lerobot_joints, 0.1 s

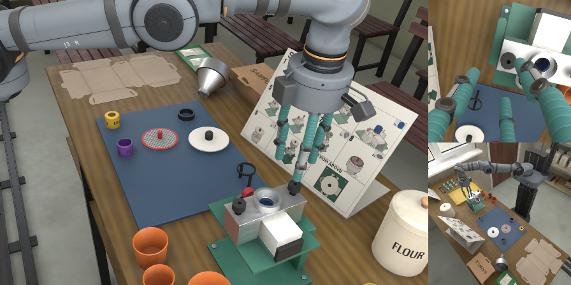R joints 4 29 69 21 -33 109 150, 653 -286 257, 2 2 -100, -61 -79 -3, 55. Torso joints 928. Base. Camera 209 -666 710, 45 66 -60, 85 -52 7
{"j1.pos": 4.0, "j2.pos": 29.0, "j3.pos": 68.8, "j4.pos": 21.2, "j5.pos": -33.4, "j6.pos": 109.0, "j7.pos": 149.7, "grip.pos": 43, "t1.pos": 927.6, "forward.pos": 0.0, "left.pos": 0.0, "turn_left.pos": 0.0}

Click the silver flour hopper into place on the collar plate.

{"j1.pos": 0.6, "j2.pos": 30.8, "j3.pos": 66.1, "j4.pos": 25.9, "j5.pos": -29.0, "j6.pos": 104.6, "j7.pos": 129.1, "grip.pos": 57, "t1.pos": 927.5, "forward.pos": 0.0, "left.pos": 0.0, "turn_left.pos": 0.0}
